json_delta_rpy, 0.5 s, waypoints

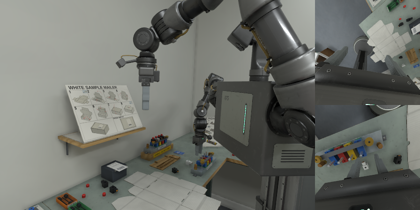R 68 -562 128, 0 0 -100, 71 71 0, 40. L 456 10 531, 0 0 -100, 0 -100 0, 110. Camera 467 640 605, -8 -99 -12, -100 8 3

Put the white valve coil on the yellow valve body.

{"right": {"position": {"x": 43.1, "y": -88.7, "z": -50.0}, "rotation": {"roll": -0.3, "pitch": -0.1, "yaw": 8.5}, "grip": 0.38}, "left": {"position": {"x": 0.5, "y": -0.9, "z": 0.4}}}
